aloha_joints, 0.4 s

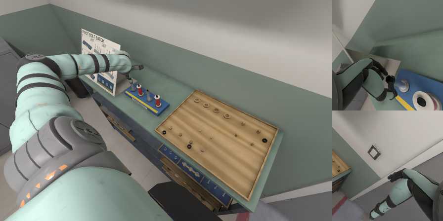R joints 104 99 -51 105 140 -117 75, 405 -350 508, 0 0 -100, 100 0 0, 81, tips 13 -10 103, 18 89 104, 3 90 105. L joints 25 92 -42 86 73 -67 103, 428 639 92, 0 -1 -100, -43 -90 1, 12, tips 14 -22 91, 14 -57 91, 5 -36 62. Torso joints 279. Base. Head 40 47. Camera 98 52 582, 45 44 -77, 64 -76 -6
[0.441, 1.598, -0.731, 1.497, 1.269, -1.174, 1.802, 0.15, 0.014, -0.022, 0.091, 0.014, -0.057, 0.091, 0.005, -0.036, 0.062, 1.807, 1.727, -0.889, 1.838, 2.438, -2.046, 1.305, 1.00, 0.013, -0.010, 0.103, 0.018, 0.089, 0.104, 0.003, 0.090, 0.105, 0.279, 0.000, 0.000, 0.000, 0.702, 0.819]

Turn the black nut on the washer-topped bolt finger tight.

[0.686, 1.380, -0.778, 1.269, 1.521, -1.896, 2.561, 0.16, 0.014, -0.021, 0.091, 0.014, -0.057, 0.091, 0.005, -0.037, 0.061, 1.807, 1.729, -0.888, 1.841, 2.440, -2.046, 1.306, 1.00, 0.013, -0.010, 0.103, 0.018, 0.089, 0.104, 0.003, 0.090, 0.105, 0.279, 0.000, 0.000, 0.000, 0.701, 0.819]
